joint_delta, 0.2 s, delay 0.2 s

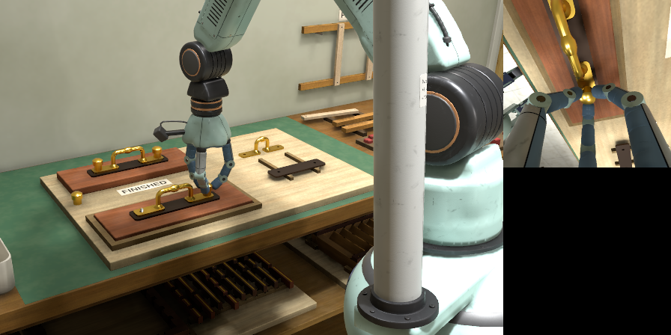R joints -1 32 110 0 31 58, 454 8 67, -1 0 -100, 54 -84 0, 16, tips 0 -16 146, 16 7 146, -12 9 146. Torso joints 286. Base. Camera -360 732 575, 63 -66 -40, -72 -70 2

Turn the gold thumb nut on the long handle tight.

R500498500501502572485t501520488i470494481m520477481
